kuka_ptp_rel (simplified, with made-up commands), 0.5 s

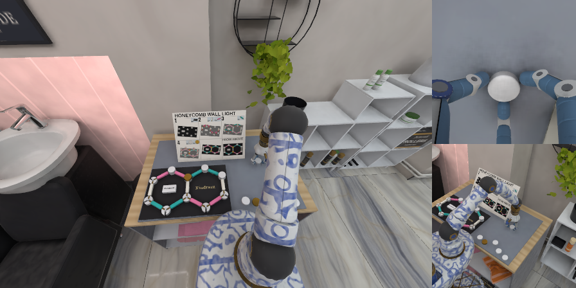R joints 15 45 -5 95 6 40 -83, 536 -155 23, 1 0 -100, 50 87 1, 44, tips 0 -30 146, 27 16 146, -25 14 147. Torso joints 504. Base. Head -4 47. Camera 19 145 748, 68 -5 -73, -7 -100 0

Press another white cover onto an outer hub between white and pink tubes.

GRIP(24.3)
SET_thumb({thumb_x 0.0, thumb_y 6.1, thumb_z -1.1})
SET_index({index_x -7.4, index_y -3.8, index_z -1.1})
SET_middle({middle_x 5.7, middle_y -3.3, middle_z -2.4})
